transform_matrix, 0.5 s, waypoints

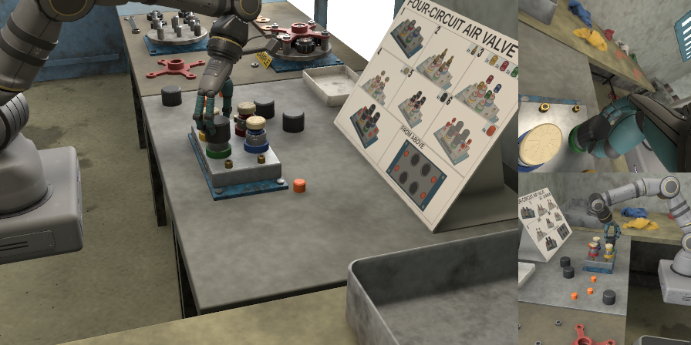R 439 -37 104, 0 1 -100, -73 -68 0, 39, tips 14 12 104, 21 63 106, 5 64 105. Base. Camera 253 -1029 562, 22 84 -49, 96 -27 -2
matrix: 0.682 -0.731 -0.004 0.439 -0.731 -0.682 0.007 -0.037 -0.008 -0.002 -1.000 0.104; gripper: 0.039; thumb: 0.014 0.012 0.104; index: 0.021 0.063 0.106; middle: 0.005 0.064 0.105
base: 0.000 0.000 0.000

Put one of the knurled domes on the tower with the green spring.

matrix: 0.886 -0.464 -0.007 0.441 -0.464 -0.886 0.004 -0.037 -0.008 0.000 -1.000 0.102; gripper: 0.046; thumb: 0.013 0.009 0.105; index: 0.021 0.066 0.106; middle: 0.005 0.067 0.105
